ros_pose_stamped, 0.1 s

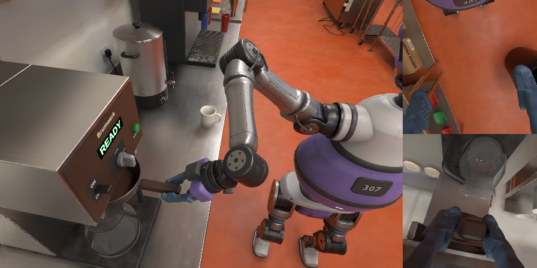R 420 -641 337, 1 -77 -64, 100 1 0, 23. L 306 -38 501, 0 0 -100, 0 100 0, 100. Camera 701 -527 831, -70 -11 -71, -18 98 3
right_pose: {position: {x: 0.4201, y: -0.6406, z: 0.3365}, orientation: {x: 0.637, y: 0.645, z: -0.296, w: 0.301}}
right_gripper: {position: 0.0231}
left_pose: {position: {x: 0.3059, y: -0.0383, z: 0.5011}, orientation: {x: -0.001, y: 1.000, z: -0.002, w: 0.000}}
left_gripper: {position: 0.1000}

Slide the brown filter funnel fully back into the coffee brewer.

right_pose: {position: {x: 0.4210, y: -0.6817, z: 0.3365}, orientation: {x: 0.638, y: 0.643, z: -0.297, w: 0.302}}
right_gripper: {position: 0.0001}
left_pose: {position: {x: 0.3061, y: -0.0388, z: 0.5010}, orientation: {x: -0.001, y: 1.000, z: -0.001, w: 0.000}}
